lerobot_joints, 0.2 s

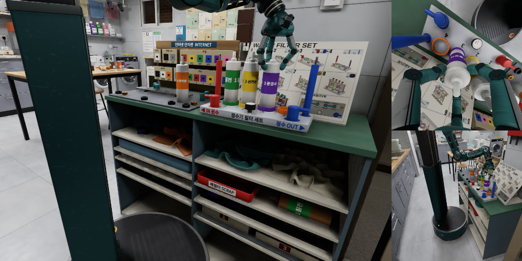R joints -5 13 92 -35 -85 -121, 487 -25 942, 0 -1 -100, -55 84 -1, 45, tips 0 -31 151, 27 16 151, -26 15 151. Torso joints 824. Base. Camera -57 -603 983, 39 85 -35, 91 -41 2
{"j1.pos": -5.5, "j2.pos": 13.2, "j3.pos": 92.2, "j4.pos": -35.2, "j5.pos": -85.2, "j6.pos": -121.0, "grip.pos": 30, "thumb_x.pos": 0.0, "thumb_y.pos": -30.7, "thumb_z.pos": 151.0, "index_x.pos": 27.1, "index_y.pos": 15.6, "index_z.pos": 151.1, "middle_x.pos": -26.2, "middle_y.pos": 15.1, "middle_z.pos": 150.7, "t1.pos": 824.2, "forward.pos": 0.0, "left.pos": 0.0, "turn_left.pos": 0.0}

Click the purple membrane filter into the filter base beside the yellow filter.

{"j1.pos": -5.2, "j2.pos": 13.1, "j3.pos": 91.7, "j4.pos": -34.8, "j5.pos": -85.2, "j6.pos": -121.2, "grip.pos": 20, "thumb_x.pos": 0.0, "thumb_y.pos": 0.3, "thumb_z.pos": 136.0, "index_x.pos": -10.9, "index_y.pos": -6.4, "index_z.pos": 127.1, "middle_x.pos": 9.8, "middle_y.pos": -5.9, "middle_z.pos": 127.6, "t1.pos": 823.0, "forward.pos": 0.1, "left.pos": 0.0, "turn_left.pos": 0.0}
